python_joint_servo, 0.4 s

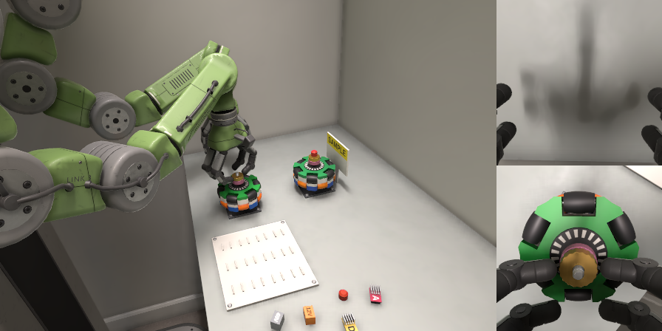R joints -48 -6 57 57 126 139 -35, 374 129 84, 0 0 -100, -87 -49 0, 31, tips 19 -24 131, 18 23 131, -18 23 130, -18 -23 131. L joints 24 -32 70 70 127 139 103, 397 337 75, 0 0 -100, -100 0 0, 113, tips 18 65 147, 18 -65 147, -18 -65 147, -18 65 146. Torso joints 731. Base. Camera 293 -544 513, 15 85 -51, 97 -24 -10
right.servo_j([-0.838, -0.096, 0.992, 1.000, 2.207, 2.434, -0.604])
right.gripper.move(0.031)
right.move_thumb(0.019, -0.024, 0.131)
right.move_index(0.018, 0.023, 0.131)
right.move_middle(-0.018, 0.023, 0.130)
right.move_ring(-0.018, -0.023, 0.131)
left.servo_j([0.416, -0.557, 1.225, 1.226, 2.213, 2.430, 1.797])
left.gripper.move(0.113)
left.move_thumb(0.018, 0.065, 0.147)
left.move_index(0.018, -0.065, 0.147)
left.move_middle(-0.018, -0.065, 0.147)
left.move_ring(-0.018, 0.065, 0.146)
torso.move(0.731)
base.move(0.000, 0.000, 0.000)

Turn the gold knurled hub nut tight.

right.servo_j([-0.838, -0.096, 0.992, 1.000, 2.207, 2.434, -0.602])
right.gripper.move(0.020)
right.move_thumb(0.019, -0.020, 0.131)
right.move_index(0.018, 0.018, 0.130)
right.move_middle(-0.018, 0.015, 0.130)
right.move_ring(-0.018, -0.015, 0.131)
left.gripper.move(0.114)
left.move_index(0.018, -0.064, 0.147)
left.move_middle(-0.018, -0.064, 0.147)
left.move_ring(-0.018, 0.066, 0.146)
